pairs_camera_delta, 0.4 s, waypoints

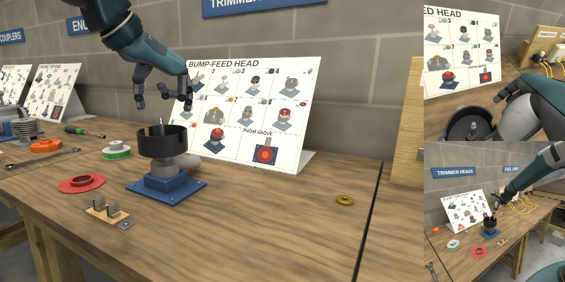R -91 -70 514, -12 74 66, 99 2 15, 48, tips 15 5 125, 15 91 126, 6 43 75. Base. Camera 263, -2 -96 -29

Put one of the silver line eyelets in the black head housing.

position x=-66 y=+33 z=-32 rotation rx=-10.2 ry=-14.4 rz=-12.1 grip=-19 thumb thumb_x=+0 thumb_y=+12 thumb_z=+0 index index_x=-1 index_y=-16 index_z=+0 middle middle_x=+0 middle_y=+0 middle_z=+1
